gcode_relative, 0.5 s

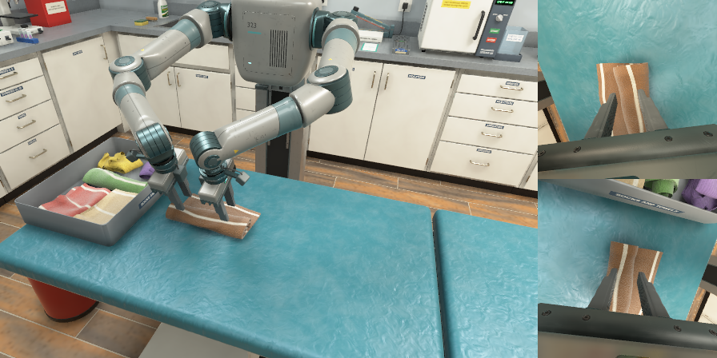R 638 -85 79, -34 0 -94, -94 -1 34, 39. L 637 59 80, -34 0 -94, 94 0 -34, 41. Base. Camera 1352 409 724, -79 -25 -56, -32 95 3

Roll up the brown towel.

T1 G91 G1 X6.5 Y-0.4 Z-2.7 A0.1 B1.6 C0.0 S39.3
T2 G91 G1 X6.4 Y0.5 Z-2.9 A0.1 B1.6 C0.0 S41.0
